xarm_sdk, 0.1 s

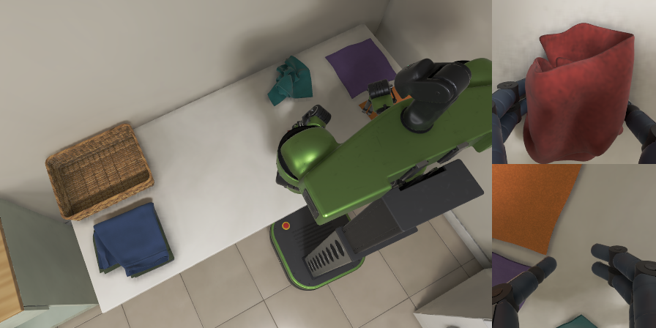R 388 -351 141, 0 0 -100, -57 82 0, 39, tips 0 -28 145, 12 27 147, -12 27 147. L 410 -13 18, 0 -2 -100, 20 98 -2, 86, tips 0 52 146, 12 -52 147, -12 -51 147. Base. Camera -159 455 1560, 34 -12 -93, -40 -92 -3
right.set_servo_cartesian([387.8, -350.9, 141.2, 179.8, 0.0, -144.9])
right.set_gripper_position(262)
right.move_thumb(0.0, -28.5, 145.4)
right.move_index(11.5, 27.4, 146.8)
right.move_middle(-11.5, 27.4, 146.9)
left.set_servo_cartesian([410.5, -12.8, 18.2, -179.0, 0.4, 168.7])
left.set_gripper_position(583)
left.move_thumb(0.0, 52.0, 145.7)
left.move_index(11.5, -51.6, 147.1)
left.move_middle(-11.5, -51.4, 146.8)
base.move(0.0, 0.0, 0.0)

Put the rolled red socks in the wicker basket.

right.set_servo_cartesian([387.7, -350.9, 141.2, 179.8, 0.0, -144.9])
right.set_gripper_position(263)
right.move_thumb(0.0, -28.6, 145.4)
right.move_index(11.5, 27.5, 147.0)
right.move_middle(-11.5, 27.8, 146.9)
left.set_servo_cartesian([410.6, -12.7, 18.4, -179.0, 0.4, 168.7])
left.set_gripper_position(448)
left.move_thumb(0.0, 41.0, 145.7)
left.move_index(11.5, -40.6, 147.1)
left.move_middle(-11.5, -40.4, 146.9)
base.move(0.1, 0.1, 0.0)
